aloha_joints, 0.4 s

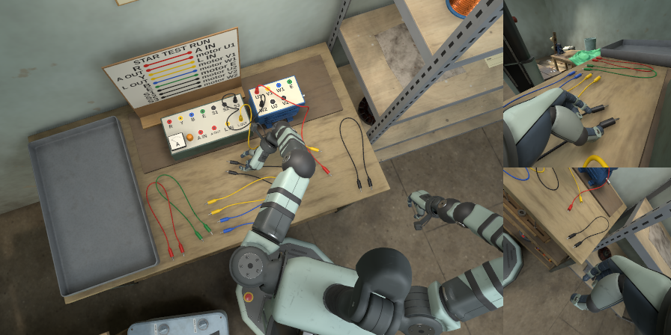R joints 143 35 5 129 16 1 -54, 383 -257 971, -29 -16 -94, 81 49 -33, 17, tips 13 19 104, 12 60 105, 6 36 62, -8 34 55. L joints 91 -13 -23 67 4 -70 -157, 422 340 862, -6 67 -74, 99 13 4, 17, tips 13 -18 104, 13 -60 105, 6 -37 62, -9 -34 55. Torso joints 813. Base. Camera 79 207 2268, 23 6 -97, 26 -97 0
[1.586, -0.234, -0.408, 1.168, 0.069, -1.228, -2.744, 0.22, 0.013, -0.018, 0.104, 0.013, -0.060, 0.105, 0.006, -0.037, 0.062, -0.009, -0.034, 0.055, 2.492, 0.609, 0.091, 2.245, 0.279, 0.011, -0.937, 0.21, 0.013, 0.019, 0.104, 0.012, 0.060, 0.105, 0.006, 0.036, 0.062, -0.008, 0.034, 0.055, 0.813, 0.000, 0.000, 0.000]

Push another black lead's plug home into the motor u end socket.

[1.493, -0.267, -0.465, 1.085, 0.075, -1.275, -2.757, 0.22, 0.013, -0.018, 0.104, 0.012, -0.060, 0.105, 0.005, -0.037, 0.061, -0.009, -0.034, 0.054, 2.492, 0.609, 0.091, 2.245, 0.278, 0.011, -0.937, 0.21, 0.013, 0.019, 0.104, 0.012, 0.061, 0.105, 0.006, 0.036, 0.063, -0.008, 0.035, 0.055, 0.813, 0.000, 0.000, 0.000]
